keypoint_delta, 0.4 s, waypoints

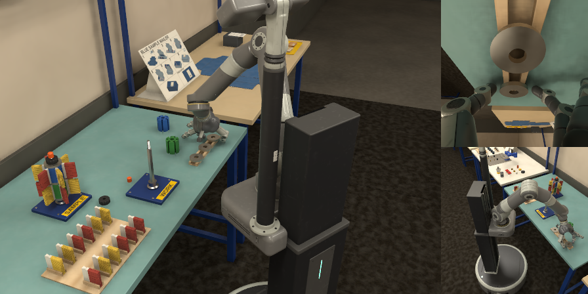R -42 962 1699, 18 85 50, -93 -2 37, 72, tips 0 -49 176, 30 125 157, 0 46 178, -30 123 159. Base. Camera 986, 0 51 86, 100 1 0

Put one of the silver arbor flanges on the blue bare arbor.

R500500500489500505511500496t500506500i500500500m500493500r500502498
